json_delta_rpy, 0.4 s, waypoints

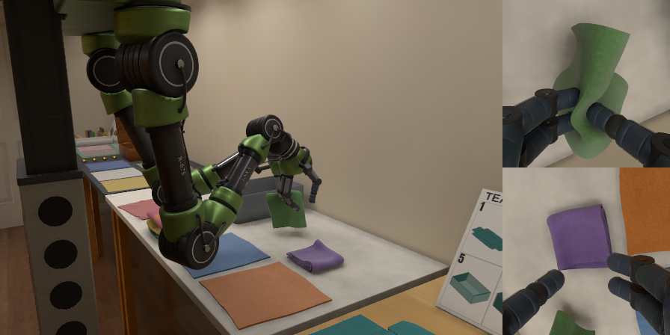R 499 -113 202, 21 0 -98, -97 10 -20, 36, tips 0 -28 145, 12 26 147, -12 26 146. L 607 139 144, 25 1 -97, 54 83 15, 3, tips 0 9 141, 12 -12 145, -12 -11 145. Base. Camera -153 -1022 538, 47 86 -21, 88 -48 -3

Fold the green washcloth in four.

{"right": {"position": {"x": -0.1, "y": 0.1, "z": 0.0}, "thumb": {"thumb_x": 0.0, "thumb_y": 0.4, "thumb_z": -0.5}, "index": {"index_x": 0.0, "index_y": 0.4, "index_z": 0.1}, "middle": {"middle_x": 0.0, "middle_y": 0.4, "middle_z": 0.1}}, "left": {"position": {"x": 18.1, "y": 0.7, "z": 4.0}, "rotation": {"roll": 4.6, "pitch": -1.2, "yaw": -15.2}, "grip": 0.00, "thumb": {"thumb_x": 0.0, "thumb_y": -21.9, "thumb_z": -13.0}, "index": {"index_x": 0.0, "index_y": 21.1, "index_z": -10.0}, "middle": {"middle_x": 0.0, "middle_y": 21.0, "middle_z": -10.1}}, "base": {"forward": 0.1, "left": 0.1, "turn_left": 0.0}}
